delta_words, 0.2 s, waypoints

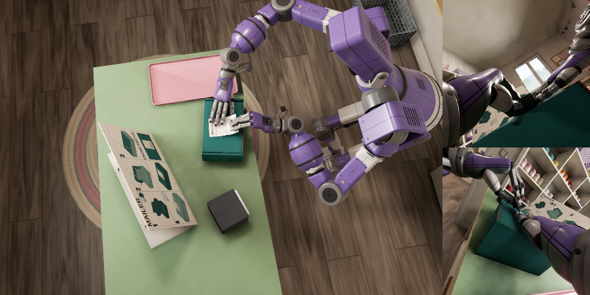R -21 1615 777, -10 92 -38, -22 -39 -89, 32, tips 56 104 74, 27 147 93, 5 155 100, -17 146 95. L 23 1533 688, -91 41 -3, 41 91 1, 0, tips 15 -40 125, 21 -52 126, 5 -53 125, -12 -48 121. Base. Camera 2435, -2 93 36, 100 2 0

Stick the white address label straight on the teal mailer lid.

R right 1 down 7 away 1 tipaway 2 tipright 1 close 15t500500500i500496504m499498501r499499501 L up 1t501491497i500505499m499501499 B500500500
